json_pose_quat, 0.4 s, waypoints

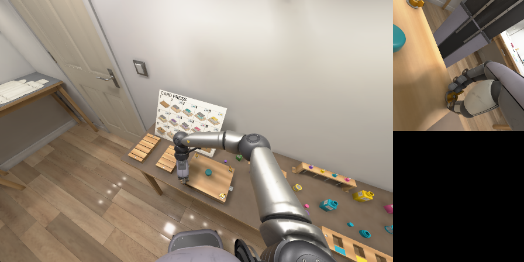R 384 21 867, 0 0 -100, -100 6 0, 13, tips 5 25 104, 20 49 105, 6 53 106, -8 34 51. Base. Head -5 49. Camera 129 -9 1494, 66 -6 -75, -9 -100 0
{"arm": {"position": [0.384, 0.021, 0.867], "rotation": [0.000, 0.685, -0.729, 0.003], "gripper": 0.013, "thumb": [0.005, 0.025, 0.104], "index": [0.020, 0.049, 0.105], "middle": [0.006, 0.053, 0.106], "ring": [-0.008, 0.034, 0.051]}, "base": [0.000, 0.000, 0.000], "head": [-0.088, 0.850]}

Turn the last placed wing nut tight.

{"arm": {"position": [0.382, 0.021, 0.867], "rotation": [-0.002, 0.519, -0.855, -0.001], "gripper": 0.000, "thumb": [0.013, 0.029, 0.104], "index": [0.020, 0.050, 0.105], "middle": [0.005, 0.051, 0.105]}, "head": [-0.078, 0.848]}
